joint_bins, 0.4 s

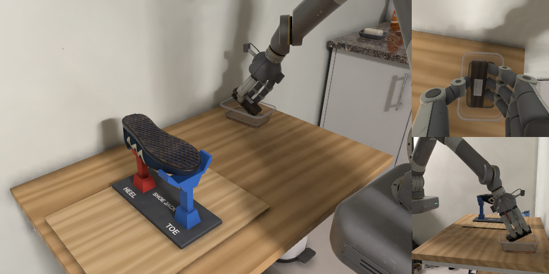R joints 35 40 18 93 6 28 36, 747 -197 96, 49 10 -87, 20 -98 0, 28, tips 0 -31 175, 30 21 177, 0 21 177, -30 20 177. Torso joints 682. Base. Camera -94 613 588, 70 -52 -49, -60 -80 -1

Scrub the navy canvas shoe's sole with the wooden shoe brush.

103 88 111 150 116 147 173 22 128 128 128 128 128 128 128 128 128 128 128 128 128 128 128 128
